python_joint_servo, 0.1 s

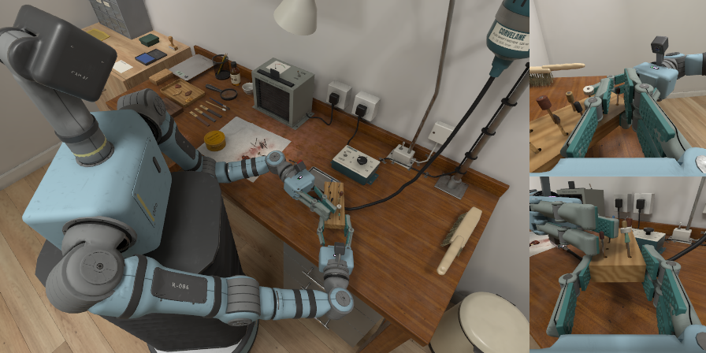R joints 43 -1 30 88 -77 74, 525 26 92, 18 98 -7, 98 -19 0, 58. L joints 14 5 87 86 -57 106, 505 47 133, 56 -83 -2, -83 -56 4, 16. Torso joints 309. Camera 335 -406 846, 0 64 -77, 100 -6 -5
right.servo_j([0.755, -0.025, 0.532, 1.542, -1.351, 1.297])
right.gripper.move(0.058)
left.servo_j([0.239, 0.079, 1.521, 1.505, -1.000, 1.852])
left.gripper.move(0.016)
torso.move(0.309)

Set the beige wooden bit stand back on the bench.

right.servo_j([0.753, -0.025, 0.534, 1.545, -1.352, 1.296])
right.gripper.move(0.048)
left.servo_j([0.239, 0.079, 1.522, 1.504, -1.000, 1.852])
